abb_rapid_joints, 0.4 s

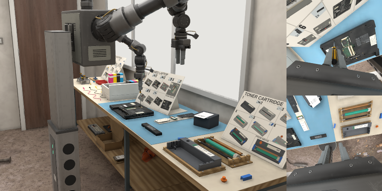R joints 128 40 -123 123 -69 20 -12, 449 -290 1242, 0 0 -100, 0 -100 0, 30. L joints 86 36 -123 75 -55 5 -90, 566 368 962, 0 0 -100, -68 -74 0, 14. Torso joints 932. Base. Camera -498 -1609 1457, 47 85 -24, 88 -48 0
T_ROB_R: MoveAbsJ [127.8,40.2,-123.2,122.9,-68.9,19.7,-11.7], vmax, fine, tool0;
T_ROB_R: g_MoveTo 29.9;
T_ROB_L: MoveAbsJ [85.9,35.5,-122.7,75.3,-55.0,5.1,-90.3], vmax, fine, tool0;
T_ROB_L: g_MoveTo 13.6;
Set_torso [932.3];
Set_base [0.0,0.0,0.0];

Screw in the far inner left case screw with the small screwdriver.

T_ROB_R: MoveAbsJ [127.8,40.2,-123.2,122.9,-68.9,19.7,-11.6], vmax, fine, tool0;
T_ROB_L: MoveAbsJ [80.1,37.6,-109.7,73.5,-63.1,-0.5,-40.3], vmax, fine, tool0;
T_ROB_L: g_MoveTo 0.0;
